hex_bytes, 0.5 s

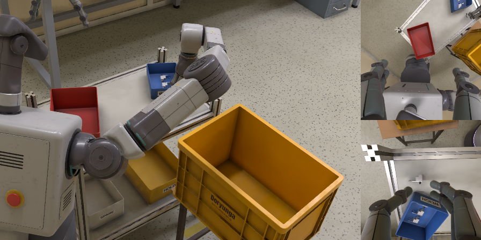R 101 1134 1389, 0 100 0, -80 -1 -60, 35, tips 0 -26 145, 12 26 146, -12 26 146. L -285 746 1201, 0 100 0, 99 0 -16, 126, tips 0 75 145, 12 -74 147, -12 -74 147. Camera 1879, 5 68 73, 100 -7 0

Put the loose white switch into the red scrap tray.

8297BF9A680C802849B5A8007E680E80081C80E80081C80E800800800800800800000800800800800800800800800800
